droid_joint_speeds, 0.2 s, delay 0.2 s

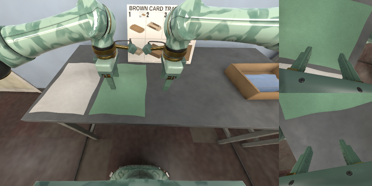R joints 123 32 -95 109 135 -106 22, 507 -104 104, 0 1 -100, 100 -3 0, 62. L joints 111 31 -80 107 137 -124 27, 514 107 106, -1 0 -100, -100 4 1, 62. Torso joints 140. Base. Head 0 54. Camera 238 2 399, 58 0 -81, 0 -100 0

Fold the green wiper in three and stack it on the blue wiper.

[0.00, 0.00, 0.00, 0.00, 0.00, 0.00, 0.00, 0.43, 0.00, 0.00, 0.00, 0.00, 0.00, 0.00, 0.00, 0.44, 0.000, 0.000, 0.168, 0.00, 0.00, 0.00]
